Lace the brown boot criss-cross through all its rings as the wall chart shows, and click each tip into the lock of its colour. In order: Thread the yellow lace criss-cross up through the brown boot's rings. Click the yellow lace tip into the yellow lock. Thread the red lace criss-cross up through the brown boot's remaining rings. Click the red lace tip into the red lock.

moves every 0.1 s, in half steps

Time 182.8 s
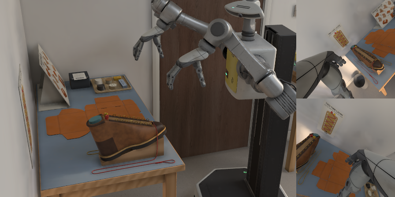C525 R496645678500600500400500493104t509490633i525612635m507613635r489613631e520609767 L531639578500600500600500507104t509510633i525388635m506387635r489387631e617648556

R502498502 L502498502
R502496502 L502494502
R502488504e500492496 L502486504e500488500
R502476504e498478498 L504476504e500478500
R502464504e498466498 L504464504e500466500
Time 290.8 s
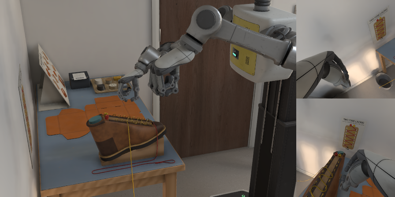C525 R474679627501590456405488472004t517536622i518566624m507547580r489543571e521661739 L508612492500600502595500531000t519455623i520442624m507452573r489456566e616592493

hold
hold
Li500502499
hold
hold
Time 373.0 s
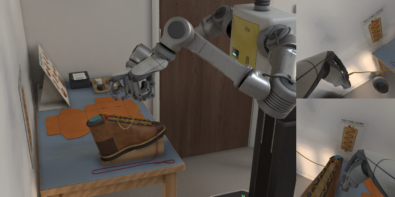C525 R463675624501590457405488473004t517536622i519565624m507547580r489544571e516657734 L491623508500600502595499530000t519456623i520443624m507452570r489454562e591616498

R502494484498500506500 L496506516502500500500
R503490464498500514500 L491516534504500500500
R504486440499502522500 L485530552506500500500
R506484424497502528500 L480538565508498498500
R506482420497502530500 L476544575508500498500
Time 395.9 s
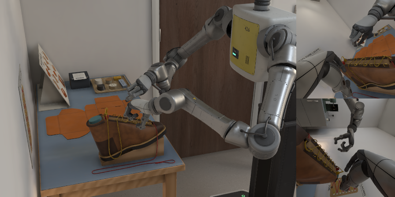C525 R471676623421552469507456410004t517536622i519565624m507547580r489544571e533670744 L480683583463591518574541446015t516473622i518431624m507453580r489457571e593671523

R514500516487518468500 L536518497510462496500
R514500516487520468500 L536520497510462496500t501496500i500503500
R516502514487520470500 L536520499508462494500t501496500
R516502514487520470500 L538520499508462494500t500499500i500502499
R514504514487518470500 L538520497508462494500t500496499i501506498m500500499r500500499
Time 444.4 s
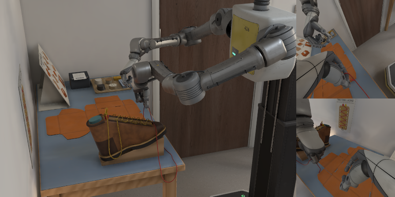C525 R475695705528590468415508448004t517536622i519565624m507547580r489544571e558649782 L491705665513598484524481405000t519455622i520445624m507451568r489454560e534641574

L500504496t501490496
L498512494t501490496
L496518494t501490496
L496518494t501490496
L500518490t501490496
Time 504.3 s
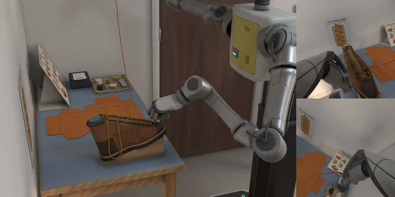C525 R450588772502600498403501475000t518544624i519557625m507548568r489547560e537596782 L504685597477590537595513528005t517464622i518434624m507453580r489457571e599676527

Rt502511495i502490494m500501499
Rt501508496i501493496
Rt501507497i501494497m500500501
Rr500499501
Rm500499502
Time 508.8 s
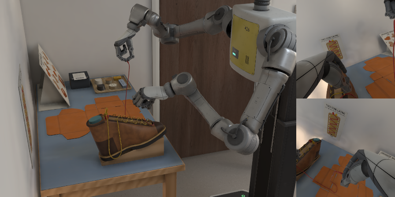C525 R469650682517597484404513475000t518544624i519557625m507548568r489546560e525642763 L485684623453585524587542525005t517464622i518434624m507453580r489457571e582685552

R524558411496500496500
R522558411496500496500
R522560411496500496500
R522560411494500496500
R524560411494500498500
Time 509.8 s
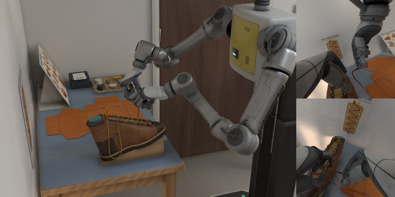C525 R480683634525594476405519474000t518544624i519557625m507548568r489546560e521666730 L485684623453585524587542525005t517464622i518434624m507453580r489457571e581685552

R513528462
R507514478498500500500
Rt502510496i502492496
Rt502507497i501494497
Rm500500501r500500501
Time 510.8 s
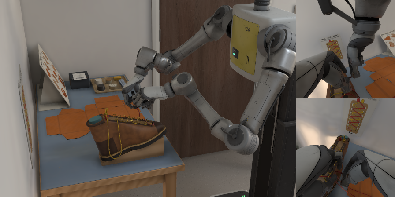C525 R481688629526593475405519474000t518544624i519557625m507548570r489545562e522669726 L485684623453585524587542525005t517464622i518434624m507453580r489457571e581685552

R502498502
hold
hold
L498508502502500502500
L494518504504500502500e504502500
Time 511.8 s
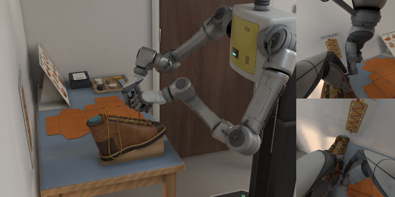C525 R481688629526593475405519474000t518544624i519557625m507548570r489545562e522669726 L483688624451583527587542527005t517464622i518434624m507453580r489457571e583686553

hold
hold
hold
L500498500
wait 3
Lt501497500i501504500
Lt501495500i501506500
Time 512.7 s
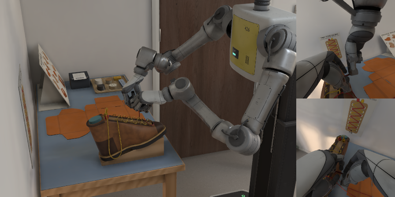C525 R481688629526593475405519474000t518544624i519557625m507548570r489545562e522669726 L483688624451583527587542527002t517463622i519436624m507453580r489457571e583686553

Lt501495500i501506500
Lt501495500i500506499
Lt501495500i500506499
Lt501495500
Lt500497498i500503498
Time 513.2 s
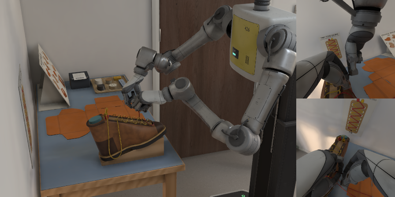C525 R481688629526593475405519474000t518544624i519557625m507548570r489545562e522669726 L483688624451583527587542527000t518457623i519443624m507453580r489457571e583686553

Lt500496498i501504497m500500498r500500498
L502498500m500500496r500500497
Lt501494498i501505498r500500497
Lt501493498i501506498m500500497r500500497
Lt501492497i501507497m500500497r500500497
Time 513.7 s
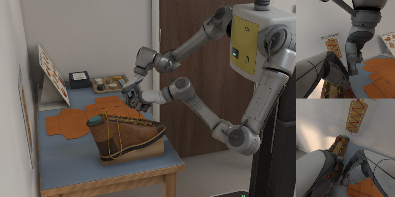C525 R481688629526593475405519474000t518544624i519557625m507548570r489545562e522669726 L483688624451583527587542527000t518457623i520443624m507452575r489456567e583686553

Lt501494498i501505498m500500497r500500497
Rt501504498i501497498 Li501504498m500500497r500500497
Rt500499500i500499500 Lm500500497r500499498
Ri500501500 Lt500495498
Rt500499500 Lr500498499
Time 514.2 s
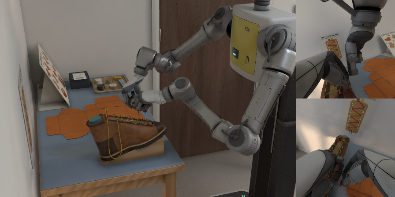C525 R481688629526593475405519474000t518543624i519558625m507548570r489545562e522669726 L483688624451583527587542527000t518457623i520443624m507452571r489456563e583686553

Rt500499500i500502500
Rt500498500
Rt499496499i499504499m500498504r500499504
Rt499493499i499507499m500498505r500499506
Ri499505499m500500503r500499506
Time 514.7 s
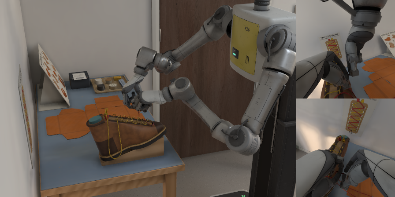C525 R481688629526593475405519474001t517538623i519564624m507546574r489544567e522669726 L483688624451583527587542527000t518457623i520443624m507452571r489454563e583686553

Rm500500502r500499505
Rm500500502
hold
Rm500500502
Rm500500502
R500492500m500500502 L504498494500500498500
R498478502m500500502 L506498484498500492500
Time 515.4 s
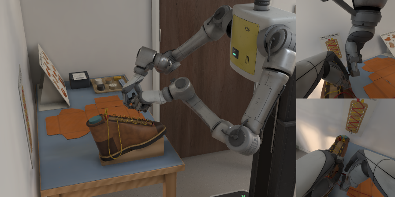C525 R481687629526593475405519474004t517536623i518565624m507546578r489543571e522669726 L483688624452583527587542527000t518457623i520443624m507452571r489454563e583686553

R502474490496500506500m499500502 L511498466496498484500
R511484464492500516500m499501502 L517498446493496478500e491476462
R520496439489498522500 L524502427495496480500e507474446
R526502423487498526500 L528502409496498488500t501494497e530476433
R526514429489500524500 L531506401r500500499e554480427
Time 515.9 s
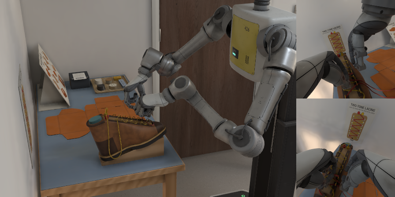C525 R483684618513594468404504472004t517536623i518566624m506547580r489543571e523672720 L487689608463590522591530527000t518457623i520443624m507452571r489454563e585681542

R523528445490500516500 L531512399498500502500e570482428
R513534464494500508500 L531520403498500508500e582484434
R505530480 L530528405496500512500e591488444
R504520492498500502500 L526532417496500514500t501493497i501505498m500500499e589492460
L520532431494500516500t501492497i501506497m500499498r499499499e577500478
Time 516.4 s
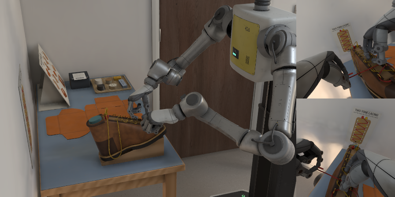C525 R486691609505593464404495472005t517536623i518566624m506547580r489543571e528678715 L494695583457588521589537526000t518457622i520443624m507452570r489454562e607677525

R502500502 L507520476496500512500t501491496i501507496e538512503
L489498538t501491496i501509495e481524533
L474484577500498502500t501490496i502510495m500500499r500500499e443528548
L474482579t501493497i501507496
L482486561t501494498i501506497
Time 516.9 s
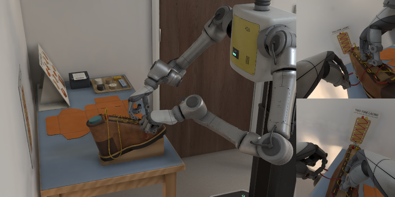C525 R485692609505593464404495472005t517536623i518566624m506547580r489543571e528678715 L491695590452586519587542526000t518456623i521443624m507451568r489453560e604682532

L489490542t501495498i500505497
L493494530m500500501r500500501
L495500524
L496500518t500495498m500501502r500501502
Lt500495498
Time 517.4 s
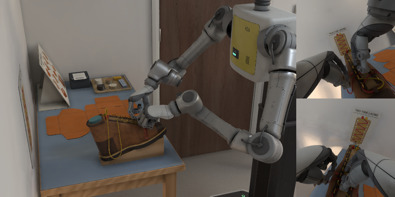C525 R486692609505593464404495472005t517536623i518566624m506547580r489543571e528678715 L489695598452586519587542526000t518456623i520443624m507452569r489454561e599685538

hold
L502498500
hold
L500500504
L500500508502498502500
R502500502 L498498514502496502500
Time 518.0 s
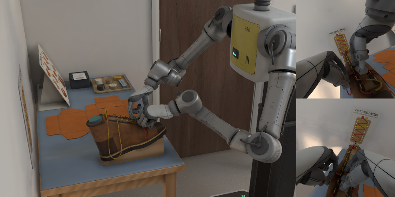C525 R486692609505593464404495472005t517536623i518566624m506547580r489543571e528678715 L488695599452585519586543528000t518456623i520443624m507452570r489454562e599686540

R502504500 L498498516
R502508498500500498500 L496500518e484500510
R502510496 L496500518
R502510496502500498500 L496498514
R502508498
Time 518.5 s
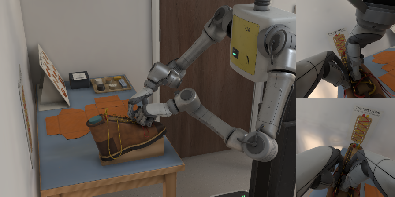C525 R486694608506593465404496472004t517536623i518566623m506547580r489543571e529679714 L487695603451585519586543528000t518456623i520443624m507452570r489454562e596687543

R502506498
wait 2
Ri500501502
hold
Rt501504499i500499501
Rt501506500i500496501
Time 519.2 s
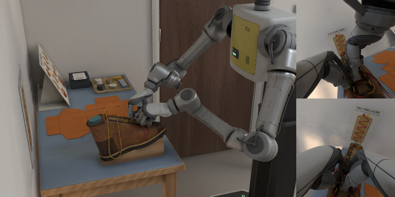C525 R486695608506593465404496472001t518538622i519563623m506547580r489543571e529679714 L487695603451585519586543528000t518456623i520443624m507452570r489454562e596687543

hold
Rt501505500i500496501
Rt501506500i500496501
R504502500t501506500i500496500
Rt500500499i501495500
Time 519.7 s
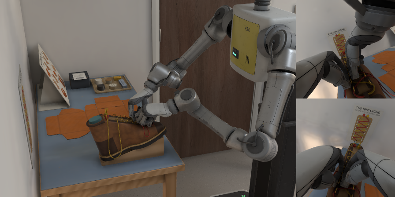C525 R486695608506593465404496472000t518544623i519558624m506547580r489543571e529679714 L487695603451585519586543528000t518456623i520443624m507452570r489454562e596687543

Rt501504498i501497499
Rt501508497i501493497m500500498r500500498
Rt501510496i501494496m500500496r500500497
Rt501511496i501493496r500500497
R502502500t501511496i501492496m500500497r500500497 Li500505498
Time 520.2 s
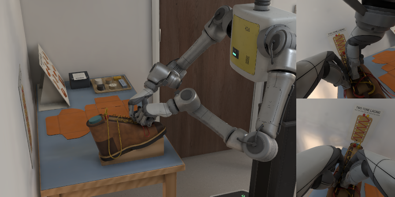C525 R486695608506593465404496472000t518543623i520557624m506547576r489543568e529679714 L487695603451585519586543528000t518457623i520443624m507452570r489454562e596687543

Rt501512495i501491495m500500497r500500497 Lt500497498i500503498m499500502r500501502
Rt502513495i502490495m500500497r500500497 Lt499502499i499497499m499500506r501501505
Rt502513495m500500497r500501497 Lt499506500i499493500m500500505r501502507
Rt502513495m500500497r500501497 Lt499507500i499492500m500500503r500501506
Lt499507500m500500502r500501504
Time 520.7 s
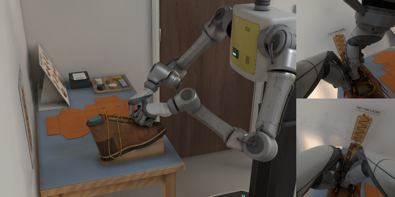C525 R486695608506593465404496472000t518543623i520557624m507547572r489544563e529679714 L487695603451585519586543528000t518460622i519437624m507453575r489457569e596687543

Rt502513494m500500497r500501498 Lt499506500m500500502r500500502
Lt499506501m500500502
Rt502513494m500501497r500501498 Lm500500502
Lm500500502
L502498502m500500502
R500500504504500500500 L508488500m500500502
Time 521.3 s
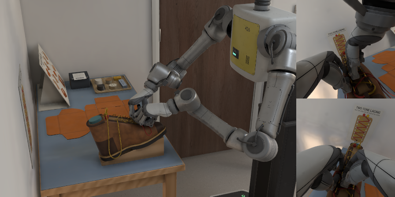C525 R486695608506593465404496472000t518543623i520557624m507548568r489546560e529679714 L487695603451585519586543528005t517465622i519434624m507453579r489457571e596687543

R500500510508502502500 L516474498t500502501
R496498518508502498500t501511495i501491495r500501500 L514474498506500502500t500500501
R495498524508500492500t502512495i502491495 L508480504510500502500t500498500
R495496520512498492500t501512495i502490495 L502488508512500504500t501497499
R498492510516498494500t502512495 L498492512514500504500t500498499
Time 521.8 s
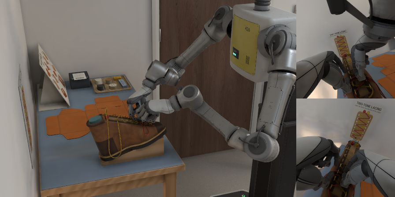C525 R485695612510596472404502472000t518544623i520557624m507548568r489547560e526676714 L489690603450583524585542531005t517465622i519434624m507453580r489457571e598687543

R498488502522496493500t501512495 L496496510514498504500t500499500
R498488498526496493500t502513494i502489494 L496496510514498504500e504506508
R498488500526496493500 L496498510514500506500
R498488502524498491500 L496498510514500506500
R496488506518500490500 L498498510512500504500
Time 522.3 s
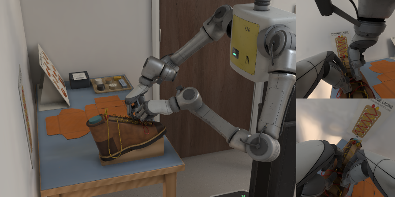C525 R484693613517598493405514472000t518544623i520557624m507548568r489547560e518669707 L488689606447578534584541537005t517464622i519434624m507453580r489457571e600689545

R496488506510500490500 L498496510510500504500
R498492504504500494500
hold
hold
L502502502506500500500
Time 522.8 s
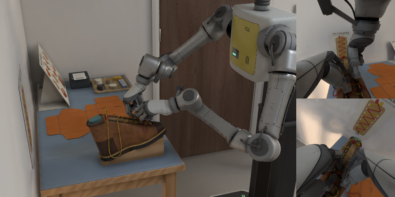C525 R483691614522598497406520472000t518544623i520557624m507548568r489547560e516667705 L487689608446575538583540539005t517464622i519434624m507453580r489457571e601690547

L500506502512498502500
R502498502 L498508504518498504500
L498512504522498503500
L498514506526496503500
L496514506526496503500
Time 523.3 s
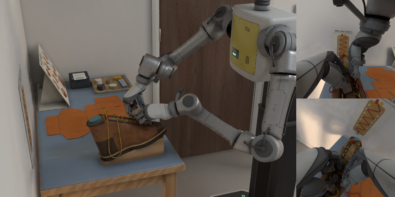C525 R483691614522598497406520472000t518544623i520557624m507548568r489547560e516667705 L486691609444567549582534547004t517464622i519434624m507453580r489457571e606694552

L496512506524496503500e519514528
L498512504522496503500e517512526
L498510502518498504500
L500506502512498502500
hold
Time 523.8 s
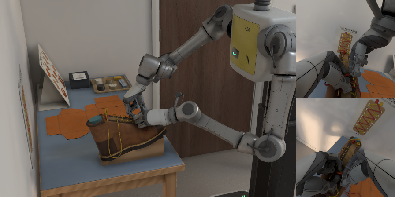C525 R483691614522598497406520472000t518544623i520557624m507548568r489547560e516667705 L485694610441556559580527554004t517464622i519434624m507453580r489457571e611697558

L502500502
Li500501500
hold
Lt500498500
Lt501495500i500505500
hold
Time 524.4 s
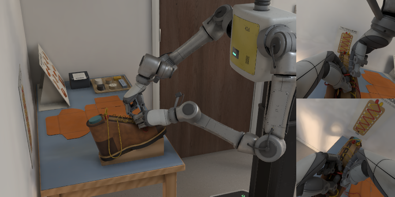C525 R483691614522598497406520472000t518544623i520557624m507548568r489547560e516667705 L485694610441556559580527554002t518462622i519435624m507453580r489457571e611697558

Lt501495500i501505500
Lt501495500i501505500
Lt501495500i501505500
Lt500498499i500503499
Lt501493497i501507496m500500498r500500498
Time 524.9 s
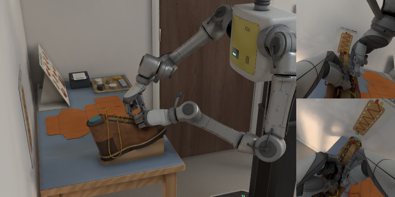C525 R483691614522598497406520472000t518544623i520558624m507548568r489547560e516667705 L485694610441556559580527554000t518458623i520440625m507453580r489457571e611697559

Lt501492497i501508496m500500496r500500497
Lt501494498i501506497r500500497
Lm500500497r500500497
Lm500500497r500500497
Lm500500497r500500497
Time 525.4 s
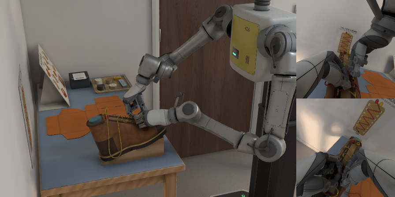C525 R483691614522598497406520472000t518544623i520558624m507548568r489547560e516667705 L485694610441556559580527554000t518457623i520441624m507453575r489456567e611697559

Rt501509496i501492495 Lm500500497r500499497
Rt500503499i500497499
Rt500499500i500501500 Lm500499498r500499498
hold
Rt500499500i500502500
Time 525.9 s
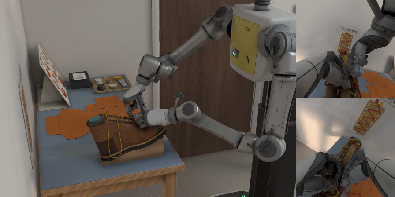C525 R483691614522598497406520472000t518543623i520558624m507548568r489547560e516667705 L485694610441556559580527554000t519456622i520442623m507452571r489455563e611697559

Rt499497500i499503500m500499505r500498504 Lm500500499r500499500
Rt499494499i499506499m500498508r500497507
Rt499494499i499506499m500498508r500497507
Rm500500506r500499506
Rm500501504r500500504
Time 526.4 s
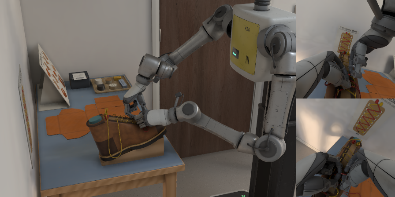C525 R483691614522598497406520472002t517537623i519565623m507546577r489543568e516667705 L485694610441556559580527554000t519456622i520442623m507452570r489454563e611697559

Rm500500502
Rm500500502
R500496502r500500501
R496486502498500500500i499500501
R492476504494500502500
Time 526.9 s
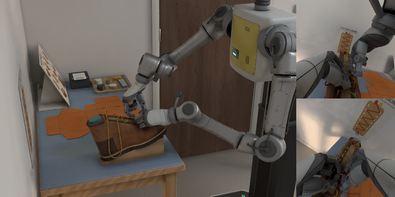C525 R483689614521598496406519472004t517536623i518566624m507546580r489543571e516666705 L485694610441556559580527554000t519456622i520442623m507452570r489454563e611697559

R492482510486502506500 L500498500494502498500
R492496514478502511500e515516544 L498496498486504496500
R490504516472502513500i500499499 L494494498478504493500
R488506516470502515500 L492494498472504491500
R488506516472502513500 L492492496468506489500t500495498
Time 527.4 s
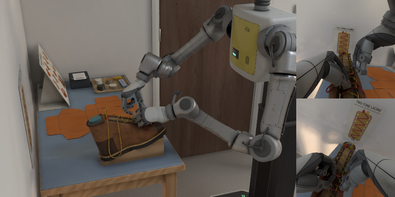C525 R479689617511596475404504471003t517536623i518565624m507546580r489543571e521671715 L483694609446568549583531547000t519456622i520442623m507452570r489454563e605694553

R492504514476502511500 L492492498466506489500
R494502510482502508500 L492492496464506487500t501494498i501505498r500500499e435460464
R498502506488502506500 L492492496464506487500t501493497i501506497m500500499e435458468
R500502504494500504500 L492494496468506489500t501492497i501507497m500500498r500499498
L494494498472506489500t501493497i501506497m500499498
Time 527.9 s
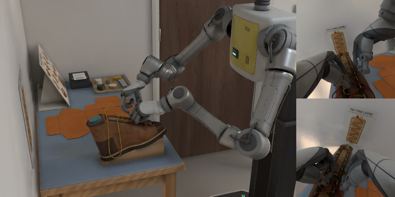C525 R477690618505593464404495472003t517536623i518565624m507546580r489543571e527675722 L481694608456585528588535532000t519456622i520442624m507452569r489454561e590685545

L496494500478504491500t500494498i500505498
L498496500486504494500t500495498i500504498
L500498500m500500501
L502498500498500500500m500501501r500501501
L502498500m500501502
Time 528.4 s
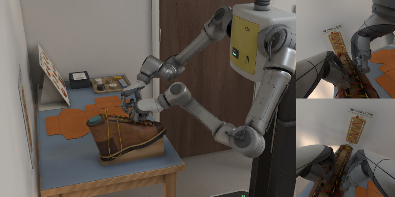C525 R477690618505593464404495472003t517536623i518565624m507546580r489543571e527675722 L481693607460589521590534527000t519456623i519442624m507452569r489454561e585682544

hold
R502498500
L502498502504498502500
L502498504506496504500
R502504498 L500500508506496504500
R504508496500500498500 L498500512504496502500
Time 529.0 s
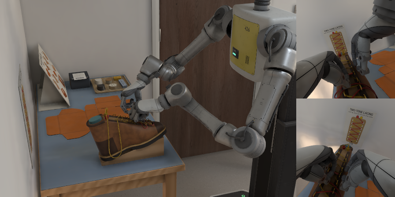C525 R477690618505593464404495472003t517536623i518565624m507546580r489543571e528676722 L480693608458588523589535530000t519456623i519442624m507452570r489454562e586684546

R504512496 L498500514
R502512496 L498498516
R502510496 L498498516
R504508494500500498500 L498498514
L498498508
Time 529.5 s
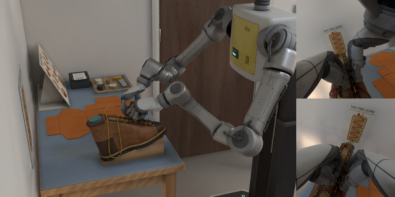C525 R478693617507593464404496472003t517536623i519565623m507546580r489543571e528677721 L479693612457587523588535531000t519456623i519442624m507452570r489454562e584685549

Le494496496
R502500500i500501501 L502498500
hold
Rt500502500i500499501
Rt501505500i500496501
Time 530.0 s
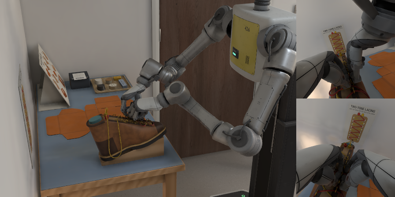C525 R478693617507593464404497472002t517537623i519564624m507546580r489543571e528677721 L479693612457587523588535531000t519456623i519442624m507452570r489454562e584684549

Rt501505500i500495500
Rt501506500i501495500
Rt501505500i501495500
Rt501505500i501495500
Rt500502499i500498499
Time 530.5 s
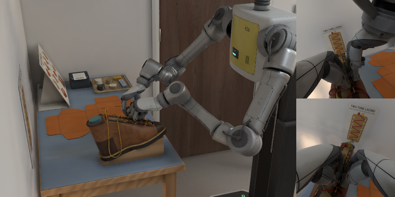C525 R478693617507593464404497472000t518544623i520558625m507546580r489543571e528677721 L479693612457587523588535531000t519456623i519442624m507452570r489454562e584684549

Rt501507497i501494497m500501499r500500499
Rt501507497m500500497r500500497
Rt501507498m500500496
Ri501494497r500500497
Rt501506498i501495498m500500497r500500497
